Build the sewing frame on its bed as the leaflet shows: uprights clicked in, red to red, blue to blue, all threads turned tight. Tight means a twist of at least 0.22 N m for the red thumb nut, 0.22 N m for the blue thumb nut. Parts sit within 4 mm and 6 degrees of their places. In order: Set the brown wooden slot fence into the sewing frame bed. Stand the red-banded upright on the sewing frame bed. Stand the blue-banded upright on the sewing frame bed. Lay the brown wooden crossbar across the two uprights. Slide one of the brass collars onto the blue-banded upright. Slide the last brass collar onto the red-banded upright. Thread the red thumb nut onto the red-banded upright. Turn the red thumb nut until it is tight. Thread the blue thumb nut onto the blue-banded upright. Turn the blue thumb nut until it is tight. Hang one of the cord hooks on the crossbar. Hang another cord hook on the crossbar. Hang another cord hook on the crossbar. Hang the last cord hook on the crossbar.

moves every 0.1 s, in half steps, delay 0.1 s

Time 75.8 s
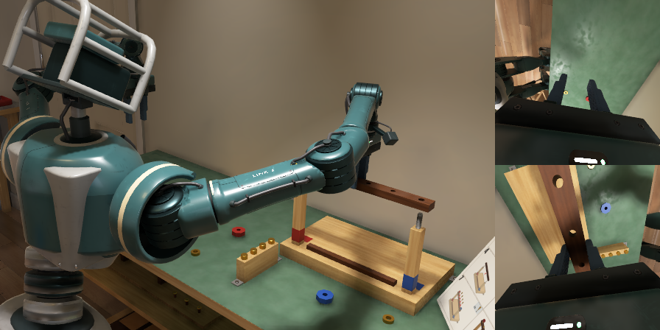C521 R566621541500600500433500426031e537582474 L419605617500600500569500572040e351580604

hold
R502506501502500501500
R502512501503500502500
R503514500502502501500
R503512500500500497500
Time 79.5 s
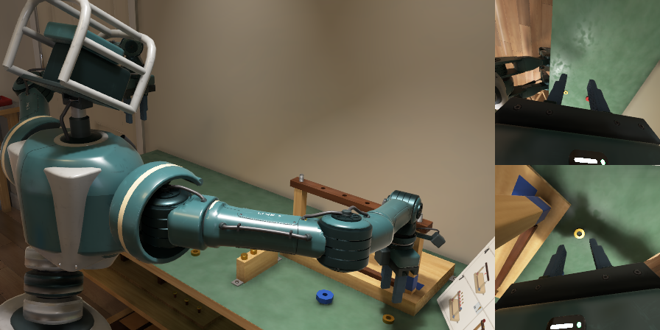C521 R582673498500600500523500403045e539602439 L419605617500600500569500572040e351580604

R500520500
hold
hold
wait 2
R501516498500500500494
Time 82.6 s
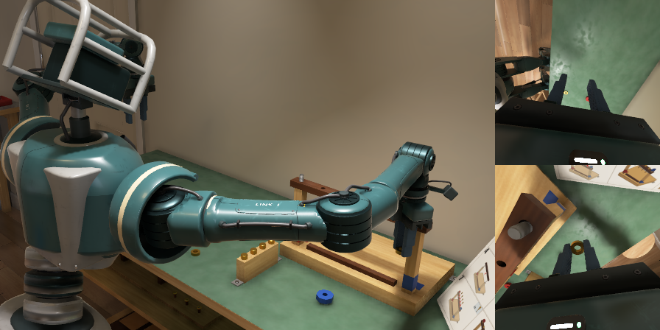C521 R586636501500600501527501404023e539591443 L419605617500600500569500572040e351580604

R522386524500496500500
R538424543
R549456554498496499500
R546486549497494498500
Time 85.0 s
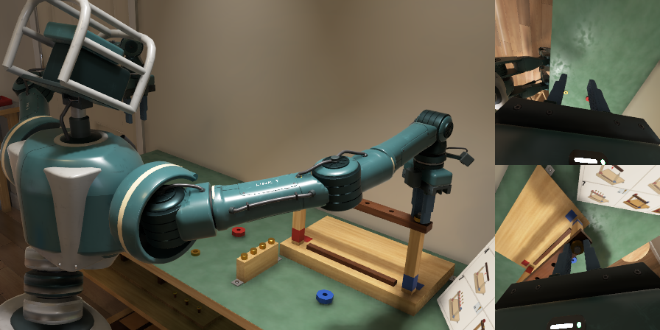C521 R598630513502600500531500405023e540587467 L419605617500600500569500572040e351580604

hold
hold
R500504500500500500516
hold
hold
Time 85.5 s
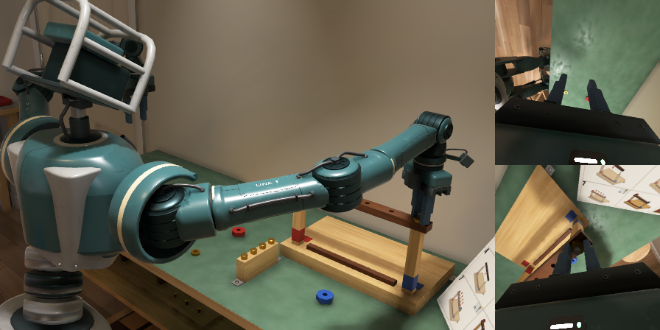C521 R598630514502600501531500405024e540588466 L418605617500600500569500572040e351580604

hold
R501498498
R501476498
R496450502
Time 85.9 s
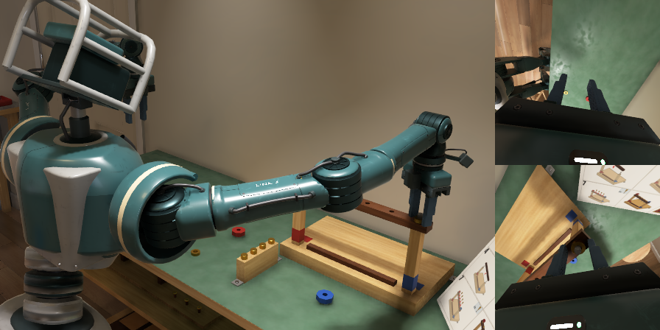C521 R598630514502600500531500405039e540588466 L418605617500600500569500572040e351580604

R466436515500506500500
R431444526500510500500
R400468537500514500500
R381490546499516502500e500492463
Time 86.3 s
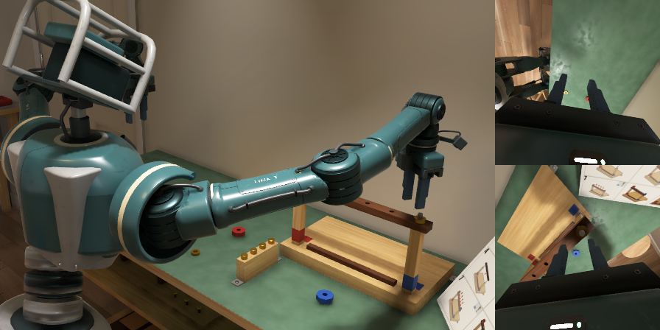C521 R588618517502600501526500404039e539583462 L419605617500600500569500572040e351580604

R374504551499516502500
R373512550500516503500
R374524548500516503500
R376536549500516503500
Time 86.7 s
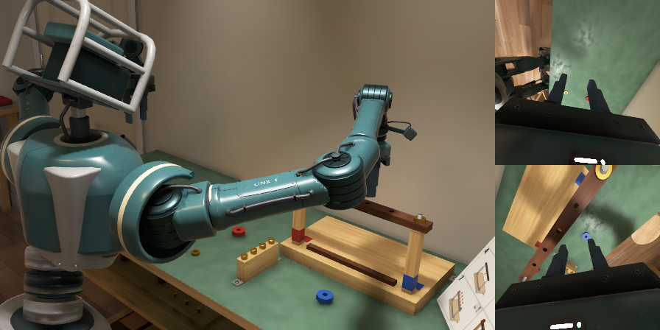C521 R566619527502600500516500401039e539582459 L418605617500600500569500572040e351580604

R381550549499516502500
R382560547500514503500e500506530
R384564545502514501500
R386566545502514501500
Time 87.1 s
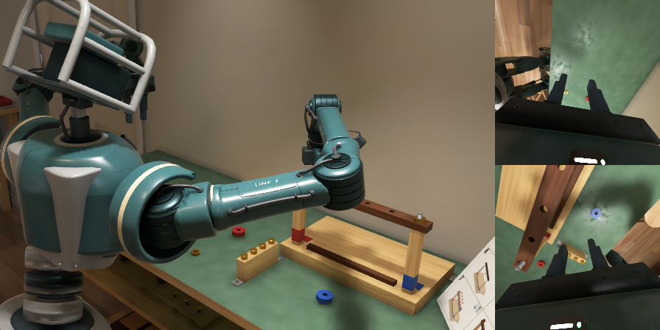C521 R540628537501600500505500400039e539584463 L419605617500600500569500572040e351580604

R385566547500514503500
R388566546500516503500
R388566546500516500500
R389566545500514500500e478516583
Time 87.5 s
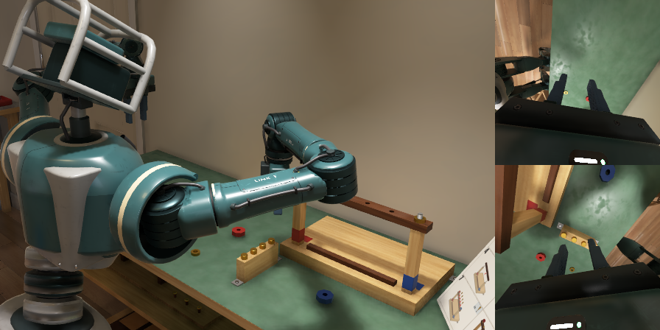C521 R516642547501600500494500400039e538587475 L419605617500600500569500572040e351580604

R386566545502514501500e470516587
R391562546502514501500
R386564545502514501500
R388564546502514501500
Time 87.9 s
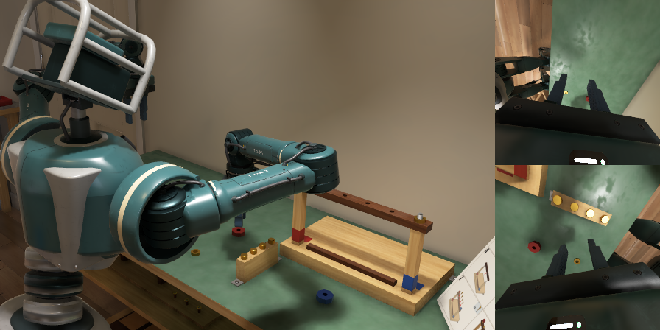C521 R490657558501600500483500401039e529593499 L419605617500600500569500572040e351581604

R392564544502514501500
R403560540502512501500
R432554527502508501500
R464544515500506500500
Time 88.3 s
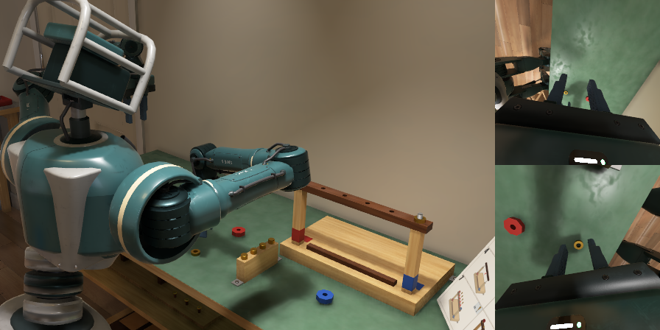C521 R470669566500600500474500403039e520599512 L419605617500600500569500572040e351581604

R490526507
R499510502502500501500
hold
hold
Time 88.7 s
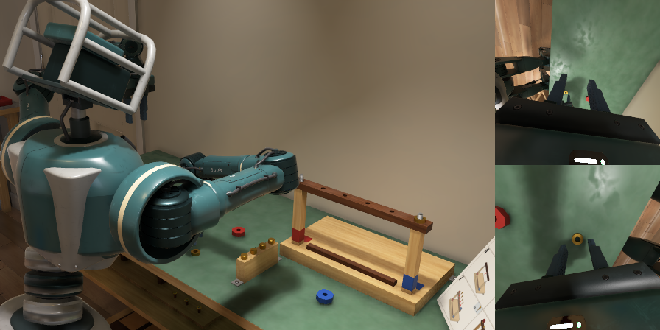C521 R465675568500600500472500404039e516602515 L419605617500600500569500572040e351581604

R499516502
R498532503
R499538502
R499532502
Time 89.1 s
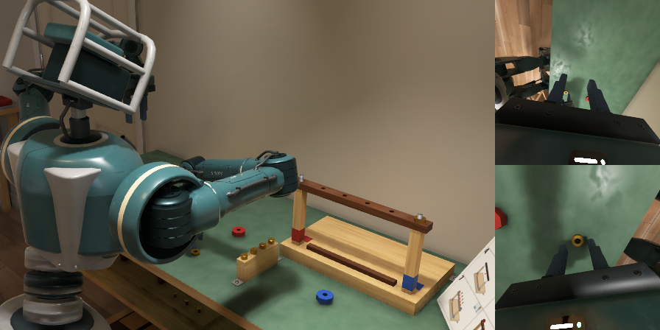C521 R465679568500600500472500404039e516604516 L419605617500600500569500572040e351581604

R500530500
R500524500
R500514500
hold
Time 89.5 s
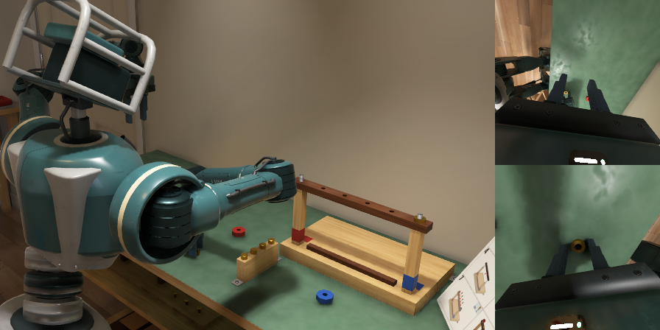C521 R465685568500600500472500404039e515608516 L419605617500600500569500572040e351581604

R500500500
hold
R500500500498498499461
hold
R500500500500500500500
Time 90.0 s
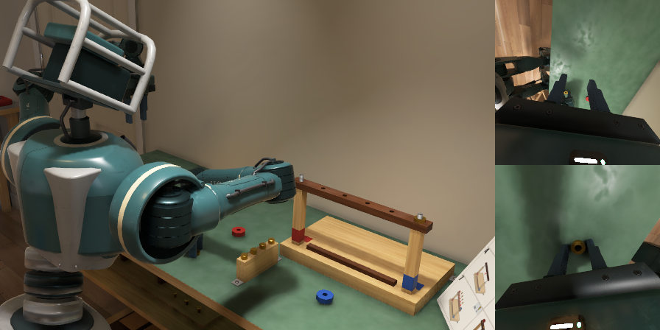C521 R465686568500600500473500404027e515608517 L419605617500600500569500572040e351581604

hold
hold
hold
R500496500
R500474500
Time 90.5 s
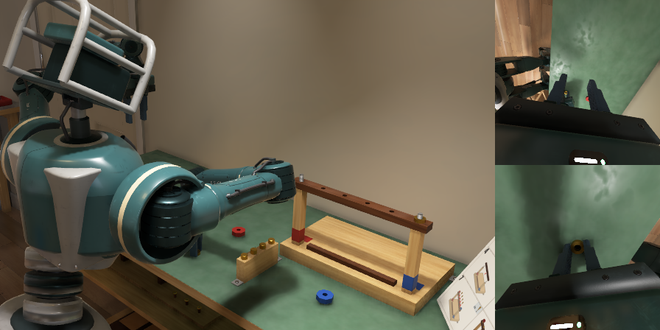C521 R465685568500600500473500404023e515608516 L419605617500600500569500572040e351581604

R507448500
R532422501
R559406502500498500500
R574398501
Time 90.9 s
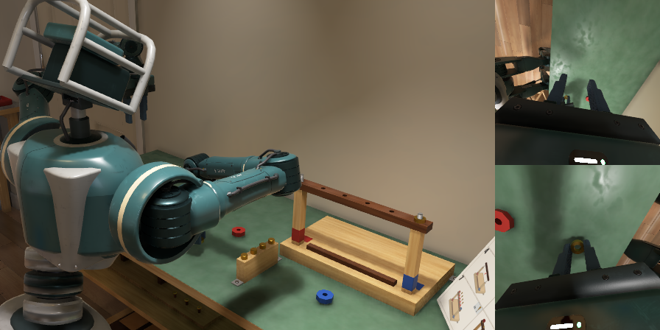C521 R471670568500600501473501404023e519600512 L418605617500600500569500572040e351581604

R579398502498498499500
R582396501498498499500
R583396502e523446460
R582398501500498500500e516450465
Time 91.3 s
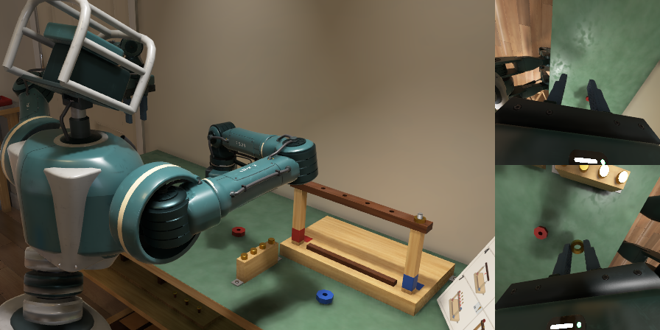C521 R488649568500600500474500403023e526589503 L419605617500600500569500572040e351580604

R583396502500496500500e512454467
R582400501e507458470
R585398504500498500500
R590412503500498500500
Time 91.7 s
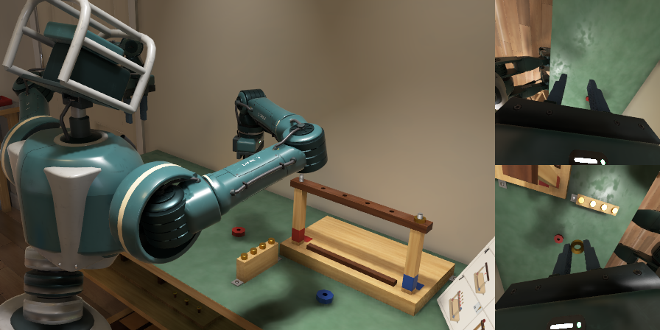C521 R506627569500600500476500403023e528580497 L419605617500600500569500572040e351580604

R602428504
R612454504498496499500
R610482503
R583506502500498500500
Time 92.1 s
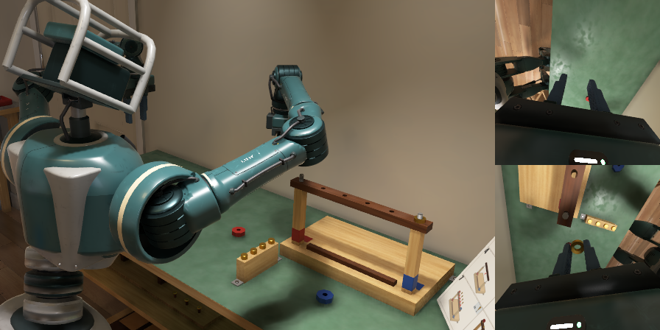C521 R526616569499600500479500402023e527577496 L419605617500600500569500572040e351580604

R550518503500498503500
R523520502500498500500
R507516500501500496500
hold
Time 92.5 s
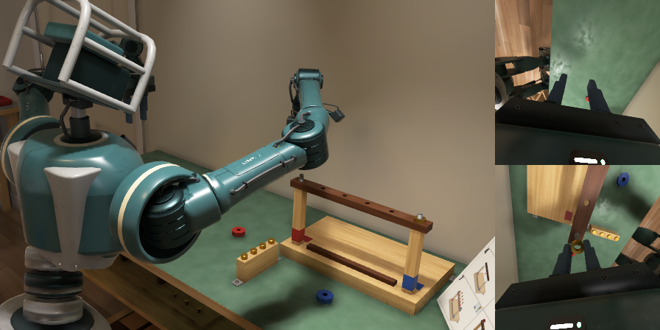C521 R536619569499600500480500402023e528579496 L419605617500600500569500572040e351580604

R500504500
hold
hold
R500510500
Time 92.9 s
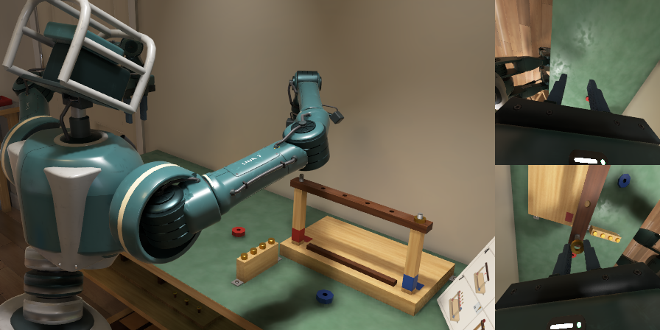C521 R536620569500600500479500402023e528579496 L419605617500600500569500572040e351580604

R503522500499500502500
R503524500500500500500
R503518500500500497500
R500512500
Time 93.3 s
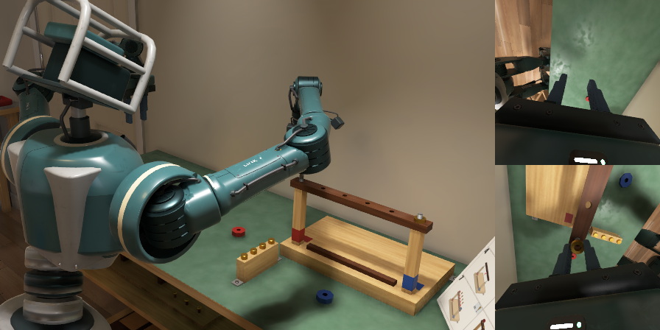C521 R536624569500600500479500402023e529581496 L419605617500600500569500572040e351580604

R499514502
R500518500
R501520498
R500520500
